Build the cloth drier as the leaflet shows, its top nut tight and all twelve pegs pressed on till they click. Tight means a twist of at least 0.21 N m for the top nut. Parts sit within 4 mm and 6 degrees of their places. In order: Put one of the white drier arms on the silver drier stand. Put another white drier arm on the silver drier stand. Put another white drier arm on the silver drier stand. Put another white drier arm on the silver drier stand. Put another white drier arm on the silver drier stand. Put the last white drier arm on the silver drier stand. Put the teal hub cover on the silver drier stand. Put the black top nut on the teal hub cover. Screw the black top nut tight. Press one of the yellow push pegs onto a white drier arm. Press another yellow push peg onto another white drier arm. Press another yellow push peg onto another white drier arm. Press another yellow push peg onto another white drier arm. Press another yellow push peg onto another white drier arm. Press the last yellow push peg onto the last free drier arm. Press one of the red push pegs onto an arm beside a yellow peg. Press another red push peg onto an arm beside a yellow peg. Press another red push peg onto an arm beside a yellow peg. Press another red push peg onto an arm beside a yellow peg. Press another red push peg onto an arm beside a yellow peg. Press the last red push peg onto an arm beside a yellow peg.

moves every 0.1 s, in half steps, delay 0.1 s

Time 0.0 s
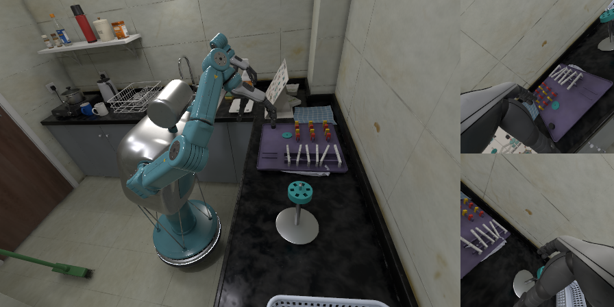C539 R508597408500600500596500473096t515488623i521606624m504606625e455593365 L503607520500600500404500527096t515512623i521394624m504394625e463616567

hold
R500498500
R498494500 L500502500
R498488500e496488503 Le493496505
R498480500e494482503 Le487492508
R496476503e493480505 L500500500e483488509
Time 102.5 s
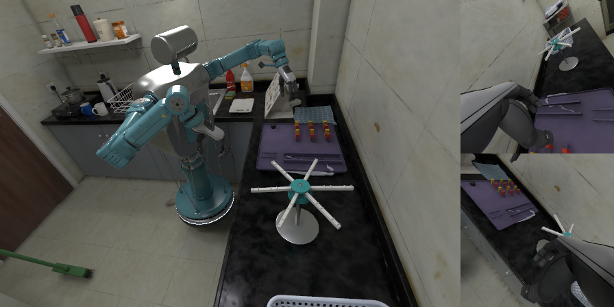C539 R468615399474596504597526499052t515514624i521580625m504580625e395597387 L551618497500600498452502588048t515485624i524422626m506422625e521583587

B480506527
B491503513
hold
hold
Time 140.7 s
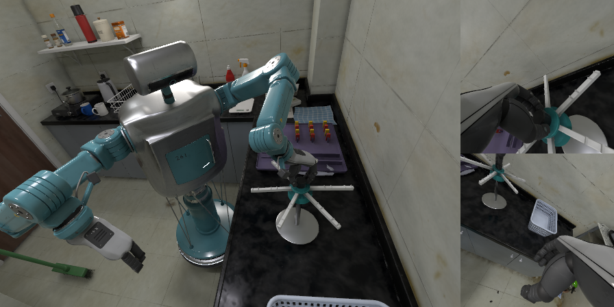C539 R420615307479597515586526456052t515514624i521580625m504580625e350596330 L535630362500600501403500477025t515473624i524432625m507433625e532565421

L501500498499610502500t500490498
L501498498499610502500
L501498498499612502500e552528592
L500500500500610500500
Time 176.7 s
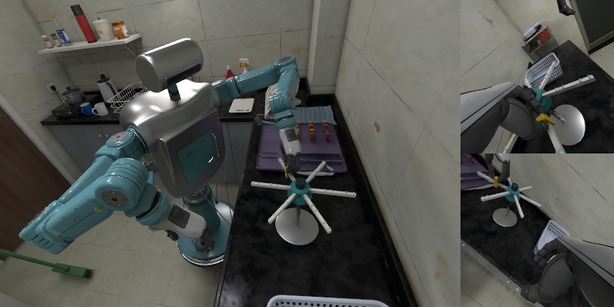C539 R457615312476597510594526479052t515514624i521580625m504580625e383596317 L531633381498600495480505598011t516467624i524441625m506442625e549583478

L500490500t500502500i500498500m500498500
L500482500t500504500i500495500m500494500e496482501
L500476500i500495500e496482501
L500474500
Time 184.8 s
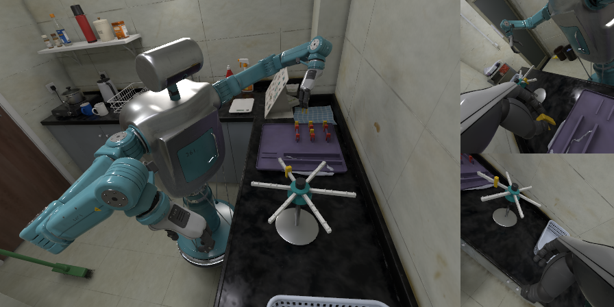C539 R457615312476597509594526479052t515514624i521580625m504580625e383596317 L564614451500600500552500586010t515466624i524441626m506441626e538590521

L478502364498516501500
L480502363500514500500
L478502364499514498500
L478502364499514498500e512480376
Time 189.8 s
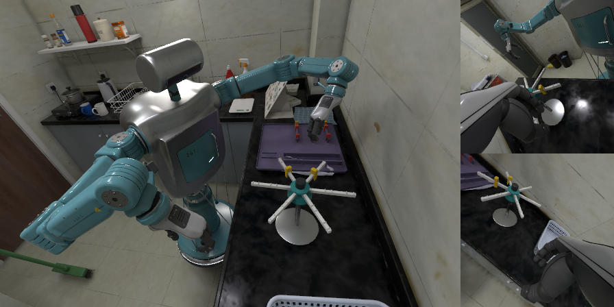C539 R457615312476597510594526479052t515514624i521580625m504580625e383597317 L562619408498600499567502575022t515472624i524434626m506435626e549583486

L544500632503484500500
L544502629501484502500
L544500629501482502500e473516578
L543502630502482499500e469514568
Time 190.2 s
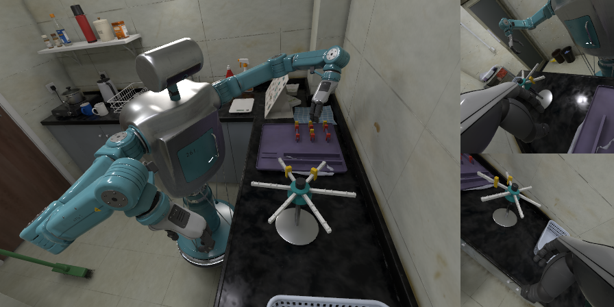C539 R457615312476597510594526479052t515514624i521580625m504580625e383597317 L571618437498600499557502582022t515472624i524434626m506435626e545588508

L543510630502482499500e470518560
L543524628503484500500e474524552
L543540620503484500500e475524544
L539558616502482499500e476524538
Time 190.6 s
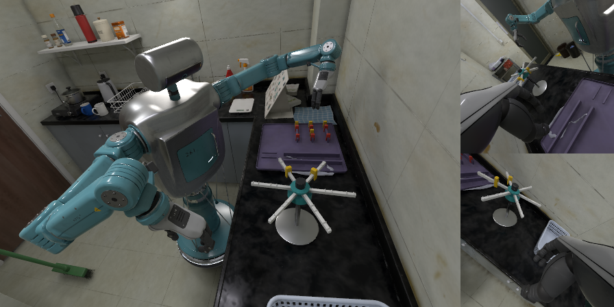C539 R457615313476597510594526479052t515514624i521580625m504580625e383597317 L580621465499600499545502589022t515472624i524434626m506435626e538592522

L535576606502482499500e478522534
L531592594502484499500
L528604577503486498500
L524610565502486499500
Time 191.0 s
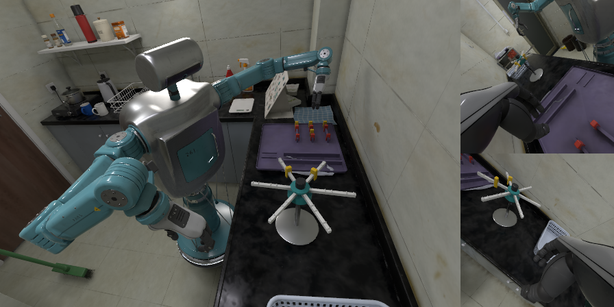C539 R457615313476597510594526479052t515514624i521580625m504580625e383596317 L588637488499600499534502594022t515472624i524434626m506435626e533597529

L516606548502486499500
L511598534502488499500
L506584521502490499500
L503570510
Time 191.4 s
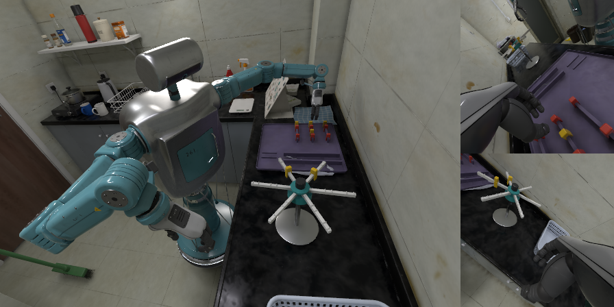C539 R457615313476597510594526479052t515514624i521580625m504580625e383596317 L592660499499600500524501597022t515472624i524434626m506435626e533600530

L504554505500496497500
L501540502
L500520500
hold
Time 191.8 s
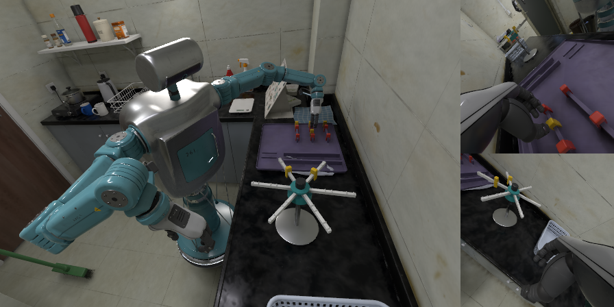C539 R457615313476597510594526479052t515514624i521580625m504580625e383596317 L592673501500600500521500598022t515472624i524434626m506435626e535603528

hold
L500512500498500501500
L500526500
L500530500497502500500
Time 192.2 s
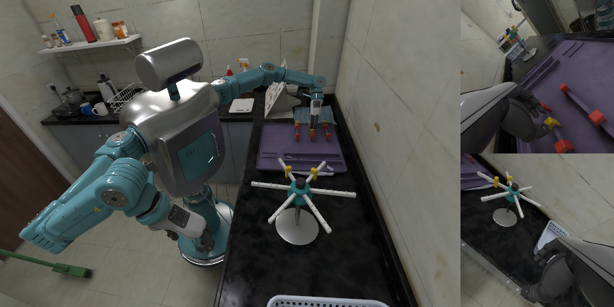C539 R457615313476597510594526479052t515514624i521580625m504580625e383596317 L592674501500600499521501598022t515472624i524434626m506435626e535603527

L500526500
L500520500500500500500
L500512500
L500506500
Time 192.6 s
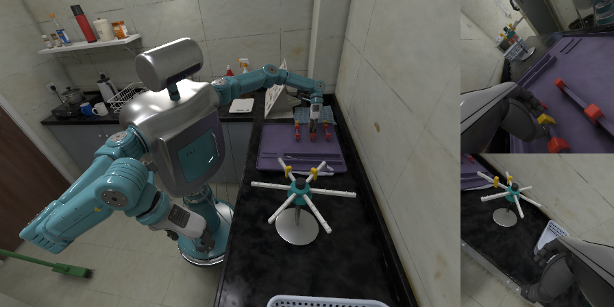C539 R457615313476597510594526479052t515514624i521580625m504580625e383596317 L592679501500600498521502598022t515472624i524434626m506435626e537605525

hold
hold
Lt500497500i500504500m500504500
Lt500494500i500506500m500506500
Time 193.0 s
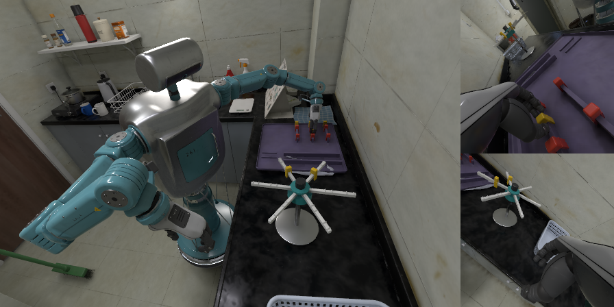C539 R457615313476597510594526479052t515514624i521580625m504580625e383596317 L592680501500600499521501598022t515472624i524435626m506435626e537605524

Li500506500
Lt500495500i500506500m500506500
Lt500498500i500506499m500506499
Li500502499m500502499
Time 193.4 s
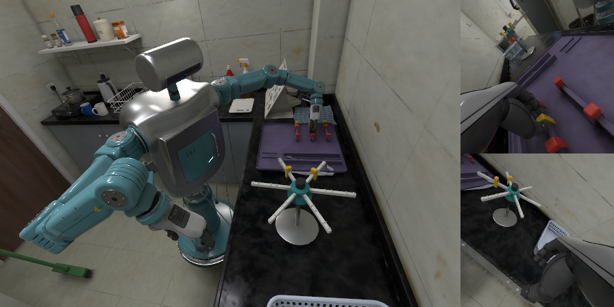C539 R457615313476597510594526479052t515514624i521580625m504580625e383596317 L592680501500600499521501598012t515467625i524440626m506440626e537605524

L500500500t501494498i500502499m500502498
Lt501491497
Lt501491497i499504499m500503498
Lt501492498m500504499
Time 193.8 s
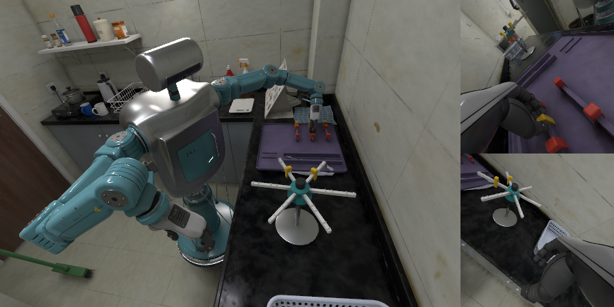C539 R457615313476597510594526479052t515514624i521580625m504580625e383596317 L592680501500600499521501598010t515467624i524441626m506441625e537605524

hold
hold
L500498500
L500490500
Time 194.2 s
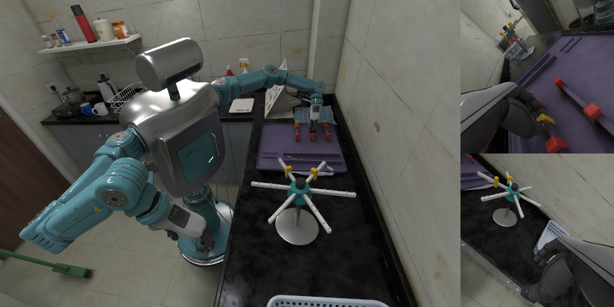C539 R457615313476597510594526479052t515514624i521580625m504580625e383596317 L592680501500600499521501598010t515466624i524441626m506441626e537605524

L500480500
L500468500
L500462500
L500474500
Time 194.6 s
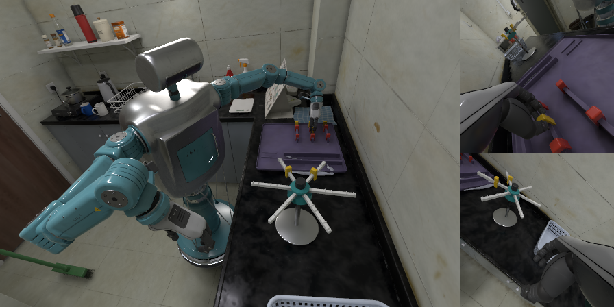C539 R457615313476597510594526479052t515514624i521580625m504580625e383596317 L592676501500600499521501598010t515466624i524441626m506441626e536604526

hold
hold
L500500500
L500494500
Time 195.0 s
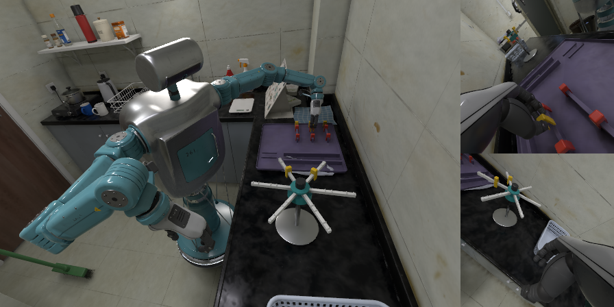C539 R457615313476597510594526479052t515514624i521580625m504580625e383596317 L592673501500600499521501598010t515466624i524441626m506441626e535603527

L499472498500496500500
L499446496500492500500
L497420490500488500500
L496402481500482500500
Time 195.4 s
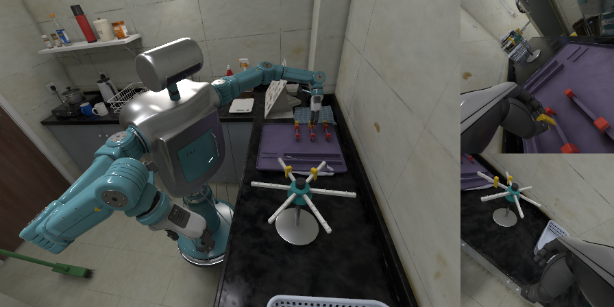C539 R457615313476597510594526479052t515514624i521580625m504580625e383596317 L592664500500600499517501598010t515466624i524441626m506441626e533602530

L492390469500476500500
L488386457500474500500
L484388442500472500500e485500514
L482394429498470501500e494500505
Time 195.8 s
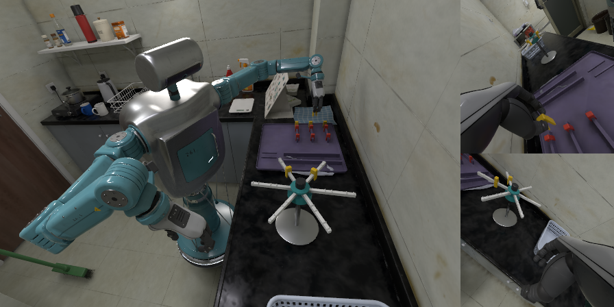C539 R457615313476597509594526479052t515514624i521580625m504580625e383597317 L590638491501600499497501600010t515466624i524441626m506441626e526599537

L480404417498468501500e505494496
L476414405500468503500e513488488
L472432396500468503500
L472448386498468501500
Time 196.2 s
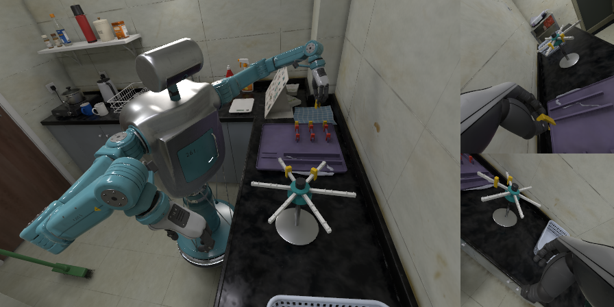C539 R457615313476597509594526479052t515514624i521580625m504580625e383597317 L585621474501600500476500597010t515466624i524441626m506441626e527598536

L470466380498468501500
L468482377500466500500
Re500498500 L468492374500466500500e539474446
L468498374498466501500e541470434
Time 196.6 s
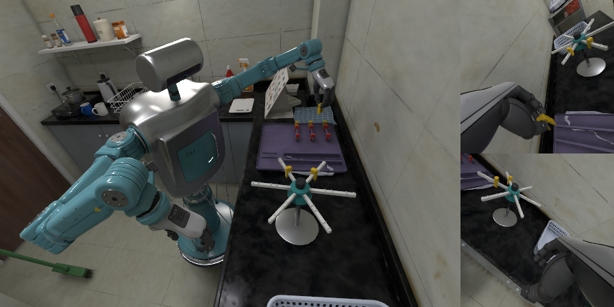C539 R457615313476597509594526479052t515514624i521580625m504580625e383597317 L579614448501600501453500588010t515466624i524441626m506441626e534595528

L468500374498466501500e540468420
L468502374498466501500e542466406
L468500374497468500500e536464395
L466500375499468498500e530464383
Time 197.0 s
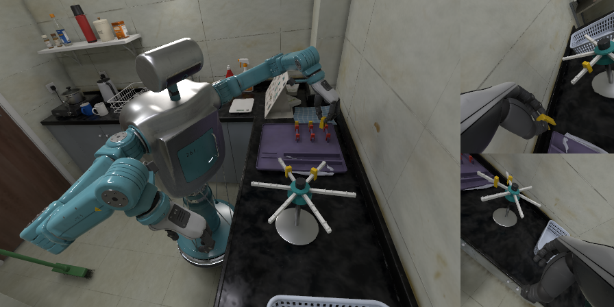C539 R457615313476597509594526479052t515514624i521580625m504580625e383597317 L572614420500600500433500574010t515466624i524441626m506441626e544588510

L468500374500468500500e520466370
L467500372498468501500e508468364
L468500374497468500500e493472360
L468500377499470498500e477480360
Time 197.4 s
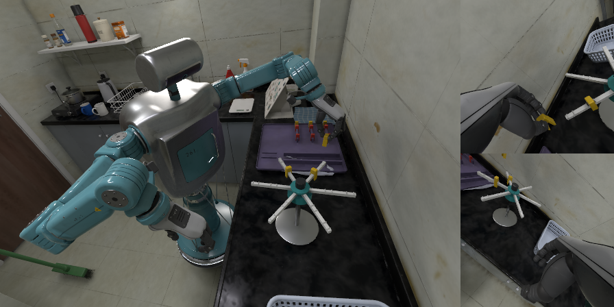C539 R457615312476597509594526479052t515514624i521580625m504580625e383597317 L565614393500600500417499556010t515466624i524441626m506441626e548580483

L468500381500472500500e467486362
L469502386500474500500e454488372
L476510401499478498500
L479520418499482498500
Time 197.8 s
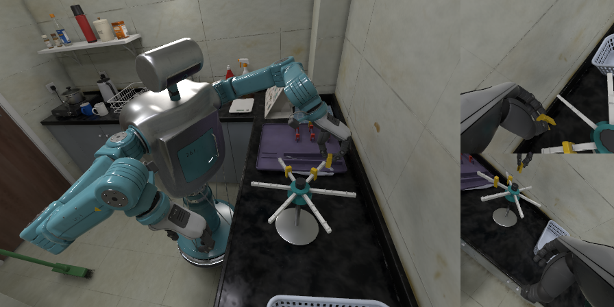C539 R457615312476597509594526479052t515514624i521580625m504580625e383597317 L558614367499600501408499538010t515466624i524441626m506441626e541576453

L486532441499486498500
L491540462499490498500
L497536480
L498528491498498501500
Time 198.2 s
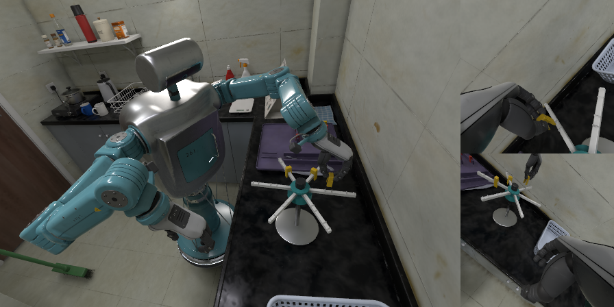C539 R457615312476597509594526479052t515514624i521580625m504580625e383597317 L555622356500600501404500529010t515466624i524441626m506441626e533581436

L500514497
hold
hold
L501506502499506498500t501491498m500505498
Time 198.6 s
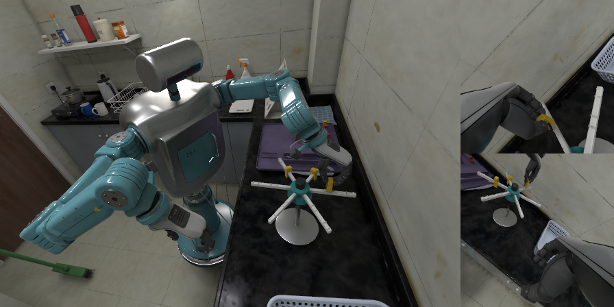C539 R457615313476597510594526479052t515514624i521580625m504580625e383597317 L555624355500600500404500528010t515466624i524441626m506441626e533582436

L502514503496510498500t502486496i499507498m500507497
L501518502t502484495i499509497m499508496
L500520500t502484495m499509496
L500520500i498509497
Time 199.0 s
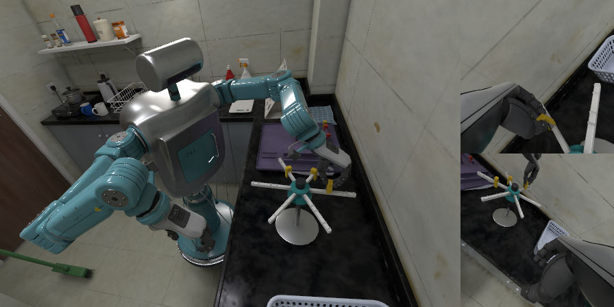C539 R457615313476597510594526479052t515514624i521580625m504580625e383597317 L556628355501600498406501533009t515466624i525442626m506442626e535584438

L500520500t502484494
L500520500
L500520500e501502502
L500518500
